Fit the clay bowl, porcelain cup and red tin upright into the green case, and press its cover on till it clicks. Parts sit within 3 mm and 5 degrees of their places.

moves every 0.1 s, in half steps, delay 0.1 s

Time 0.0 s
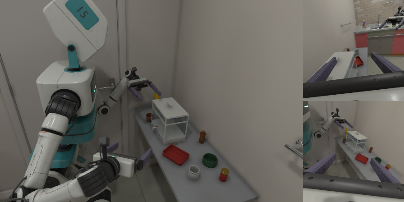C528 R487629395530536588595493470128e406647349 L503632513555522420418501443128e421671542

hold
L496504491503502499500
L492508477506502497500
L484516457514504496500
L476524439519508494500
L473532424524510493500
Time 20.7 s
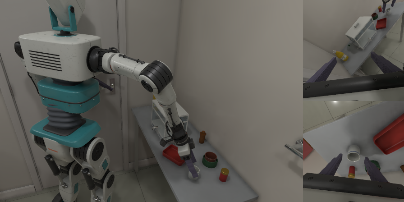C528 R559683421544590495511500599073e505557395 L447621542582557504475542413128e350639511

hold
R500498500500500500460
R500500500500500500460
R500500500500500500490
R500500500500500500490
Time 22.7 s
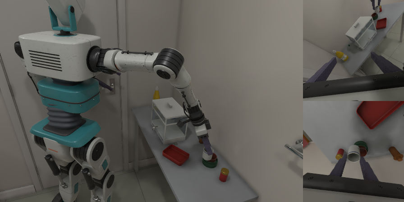C528 R580666440543590496509500600048e515549407 L447621542582557504475542413128e350639511

R535500532
R518514517
R507512504
R502504501
hold
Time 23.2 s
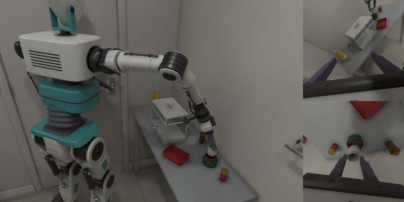C528 R587667446544590497508500600048e520552412 L447621542582557504475542413128e350639511

hold
R500510500
R500522500
R500534500
R498542499
R500544500
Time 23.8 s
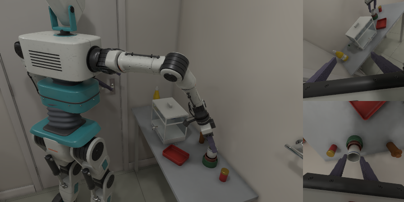C528 R587672446544590497508500600048e522554415 L447621542582557504475542413128e350639511

R500540500
R498530499
R498522499501500498521
hold
hold
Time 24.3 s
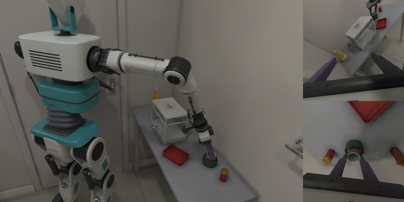C528 R587681446544590497508499600048e525559420 L447621542582557504475542413128e350639511

R500500500
hold
hold
R497486501
R494470499e486490475
R492460489498502499500
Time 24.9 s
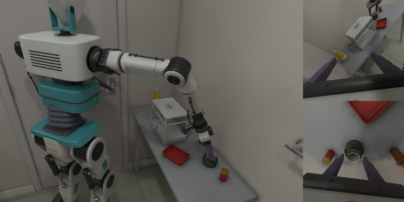C528 R587681447544590497508499600069e525558419 L447621542582557504475542413128e350639511

R494460477498504499500
R503472456499510497500
R512484436499514493497
R516490420499516493500
R516492415499518493500
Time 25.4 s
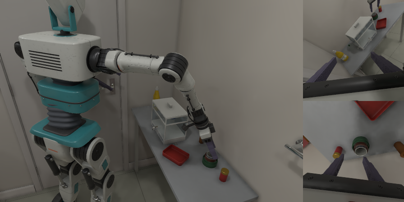C528 R587672437547588493515500599069e520553412 L447621542582557504475542413128e350639511

R516498427499516493500
R517506448498510495500
R520516467497506496500
R517522484
R509516496
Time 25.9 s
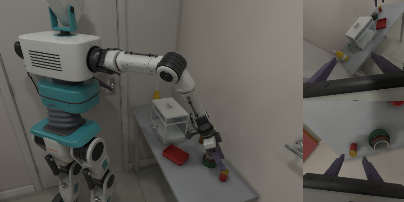C528 R591673420550586487526500597066e519553411 L447621542582557504475542413128e350639511

R503504499
hold
hold
R508514498
R516526495499502502481
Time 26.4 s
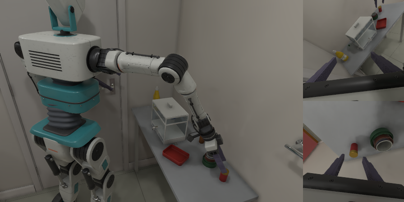C528 R592675420550585486526500596066e520555412 L447621542582557504475542413128e350639511

R518530496
R516526495500500500500
R510514498
R503504499
hold
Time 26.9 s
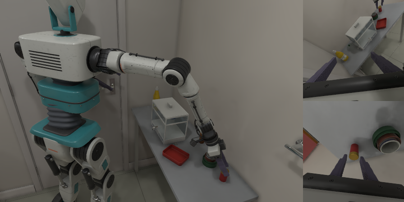C528 R596681419550586486527500596047e524559418 L447621542582557504475542413128e350639511

R500500500500500500460
R500500500500500500460
R500500500500500500490
R500500500500500500490
R500500500500500500490
R500500500500500500490
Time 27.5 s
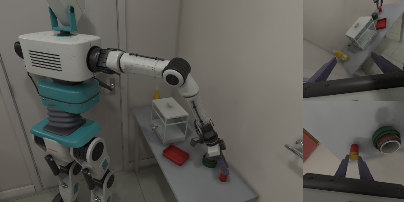C528 R596681419550586486527500596032e524559418 L447621542582557504475542413128e350639511

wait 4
R500488500
R499472502
R493456512e479474468
R488446527500498500500e474472463
R481444549500494500500e476472469
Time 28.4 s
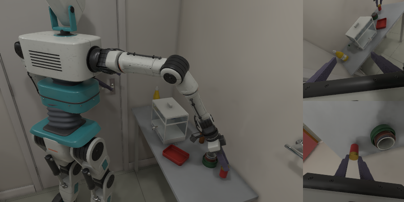C528 R595674421550586486527500596033e522556414 L447621542582557504475542413128e350639511

R476446566500490500500e479476475
R476452578500484500500e484482483
R478460579500478500500e490486490
R478476570500480500500e494492494
R483488557500486500500
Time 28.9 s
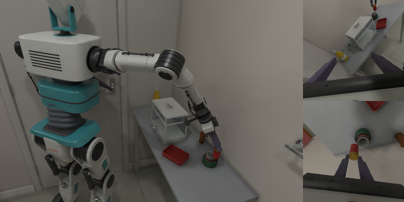C528 R590662438551586492515501599033e517550408 L447621542582557504475542413128e350639511

R488504539500492500500
R494516520
R498514508502498501500
hold
hold
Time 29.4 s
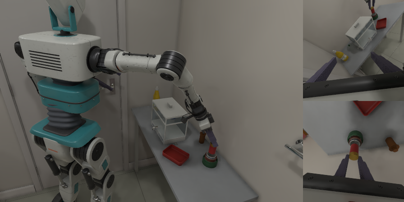C528 R587663447551586496508500600033e518551410 L447621542582557504475542413128e350639511

hold
R498514499
R498528499
R500540500
R500546500
R500548500
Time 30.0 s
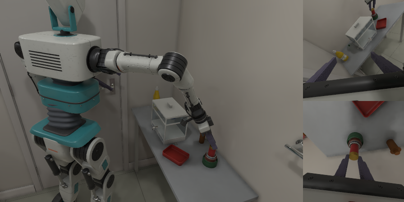C528 R587668447551586496507500600033e520553412 L447621542582557504475542413128e350639511

R500544500
R500536500
R498524499500500500524
R498512499
hold
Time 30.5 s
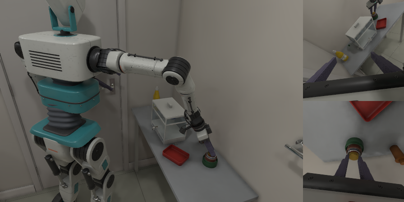C528 R587679447551586496507500600033e524558418 L447621542582557504475542413128e350639511

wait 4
R500500500
hold
hold
R497486501
R492470507
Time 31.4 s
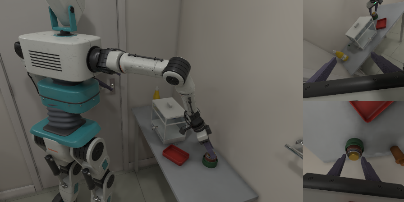C528 R587679446551586496507500600057e524559418 L447621542582557504475542413128e350639511

R486460526
R482458550
R481458574
R479458591499502502500e508512511
R477460601e513522518
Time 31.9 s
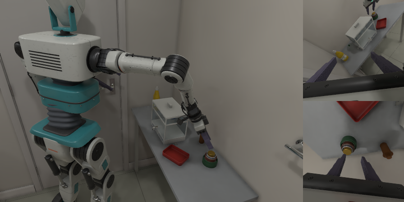C528 R583669457551586496507500600057e522556415 L447621542582557504475542413128e350639511

R478462604501500503500
R479464602
R479466602
R478468604
R478470604502502501500
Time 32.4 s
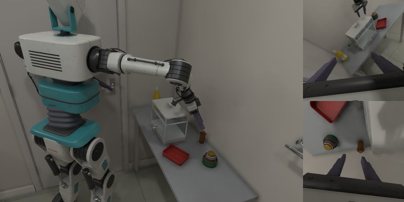C528 R577658484550587496508500600057e527562424 L447621542582557504475542413128e350639511

R477472606501502503500
R475474605501502503500
R474478604502504501500
R472480603502506501497
R468484606501506503500e504514602
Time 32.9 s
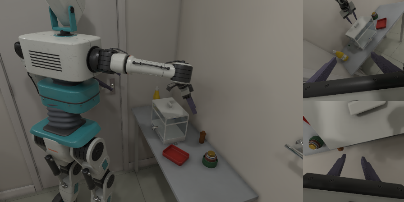C528 R571651513548588495511500599057e533569445 L447621542582557504475542413128e350639511

R467488605501506503500
R465490604502508501500
R463494603502510501500
R459500603502510501500
R454508598501510503496
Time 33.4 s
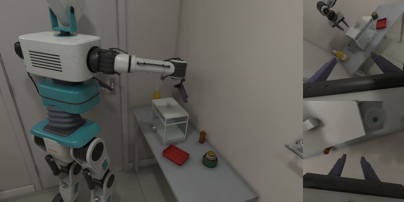C528 R562648541545589492518500598054e531573473 L447621542582557504475542413128e350639512

R446522589501512503500
R439536576502514501500
R434556546502516501500
R433570519500516500500
R441580500500514500500
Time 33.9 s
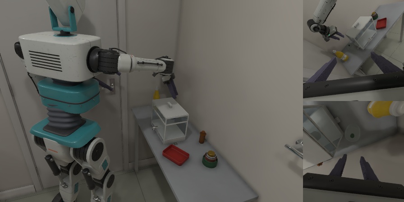C528 R546656563542590486531500595050e519579498 L447621542582557504475542413128e350639512

R454580493502512501500
R474564489502508501500
R491544491
R500522496
R501508498
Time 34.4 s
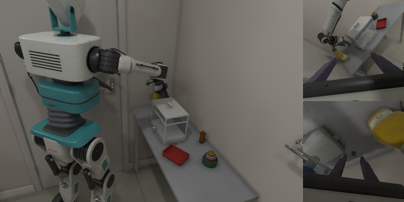C528 R536674561540590483540500592050e513588502 L447621542582557504475542413128e350639512

hold
hold
R504508500
R509516500
R511524497
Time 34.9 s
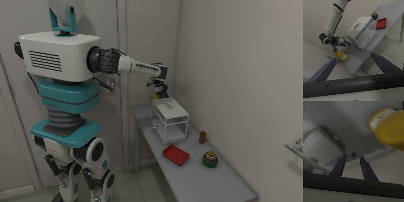C528 R537675561540590483540500592050e512589502 L447621542582557504475542413128e350639512

R511526497500500500481
R511526497
R509520496
R506510497
hold
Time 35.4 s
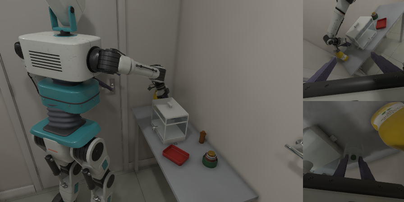C528 R540682560540590483540500592030e510592503 L447621542582557504475542413128e350639512

hold
R500500500500500500469
hold
hold
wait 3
R501484503
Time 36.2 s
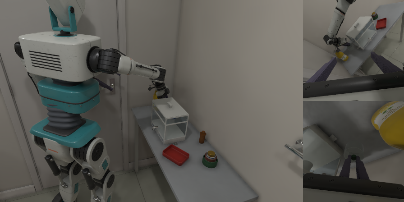C528 R540682560540590483540500592017e511592503 L447621542582557504475542413128e350639512

R502464505
R511438513500504500500
R518422521499506502500
R526416528499506502500
R530420525500506500500
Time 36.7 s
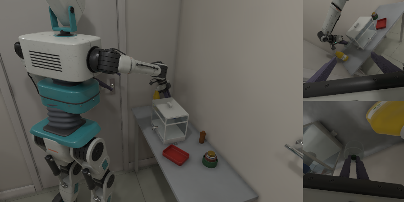C528 R542670563539590482542500591017e512586504 L447621542582557504475542413128e350639512

R536426501501506498500
R543430471499506497500
R547440439500506500500
R545448420
R545456408
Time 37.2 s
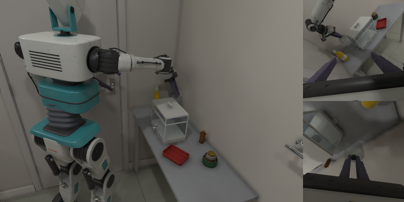C528 R552650559539590480547500588017e519577499 L447621542582557504475542413128e350639512

R540462404497502501500
R539466403
R537468402498502499500
R536472399
R536474399
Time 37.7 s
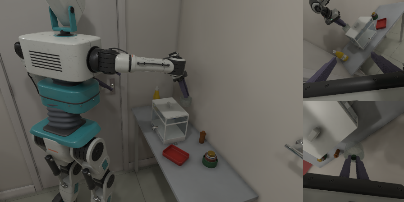C528 R563640533539590479548500588017e532571473 L447621542582557504475542413128e350639512

R536478399
R537480397
R535486396
R533490395
R533494395
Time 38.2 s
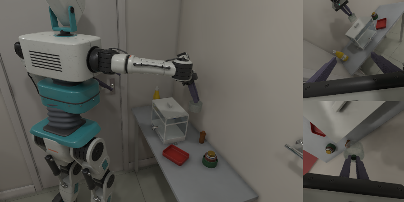C528 R573634505539590479548500588017e533566446 L447621542582557504475542413128e350639512

R532500394
R531510396499498502500
R528520397
R524534400500496500500
R520548404
